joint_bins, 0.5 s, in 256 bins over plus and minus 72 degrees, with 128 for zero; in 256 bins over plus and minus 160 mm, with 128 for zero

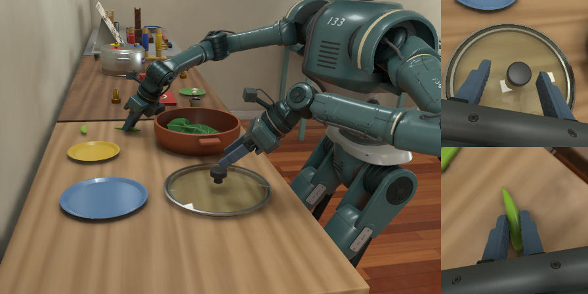R joints 72 31 -85 78 -136 79 89, 616 -234 16, 42 -30 -85, -59 -81 -1, 17. L joints 31 73 -48 139 -143 54 45, 421 209 95, 66 -30 -69, -42 -91 0, 60. Torso joints 391. Base. Camera 662 1027 466, -24 -89 -38, -97 24 5

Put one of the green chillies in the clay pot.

137 132 129 141 135 140 130 27 128 128 128 128 128 128 128 139 128 128 128 128
